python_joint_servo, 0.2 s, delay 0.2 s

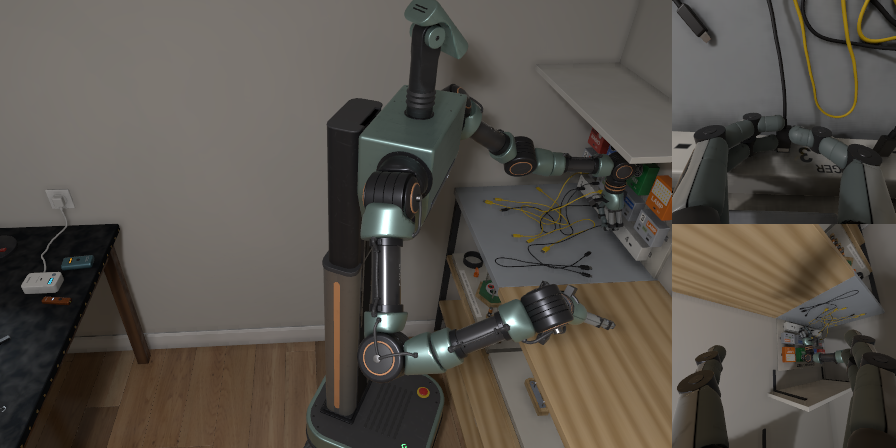R joints 11 40 121 85 -80 -127, 475 -178 286, 30 76 -58, -93 36 0, 126, tips 0 -75 146, 12 74 147, -12 74 147. L joints 41 30 45 21 -82 -83, 591 532 45, 11 6 -99, -46 89 0, 7, tips 0 14 130, 12 -7 131, -12 -13 131. Torso joints 799. Base. Camera 324 -1096 1096, -32 73 -60, 91 40 0
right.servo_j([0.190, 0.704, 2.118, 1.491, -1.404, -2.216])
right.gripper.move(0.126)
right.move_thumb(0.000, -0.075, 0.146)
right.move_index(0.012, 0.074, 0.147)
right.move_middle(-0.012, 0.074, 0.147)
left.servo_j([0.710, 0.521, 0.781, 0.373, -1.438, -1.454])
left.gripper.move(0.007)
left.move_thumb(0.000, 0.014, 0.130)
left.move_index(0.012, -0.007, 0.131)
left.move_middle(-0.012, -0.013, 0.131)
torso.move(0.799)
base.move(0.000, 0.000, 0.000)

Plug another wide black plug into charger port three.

right.servo_j([0.197, 0.688, 2.111, 1.480, -1.418, -2.217])
left.servo_j([0.760, 0.514, 0.710, 0.352, -1.408, -1.475])
left.gripper.move(0.000)
left.move_thumb(0.000, -0.006, 0.116)
left.move_index(0.012, 0.009, 0.120)
left.move_middle(-0.012, 0.004, 0.121)
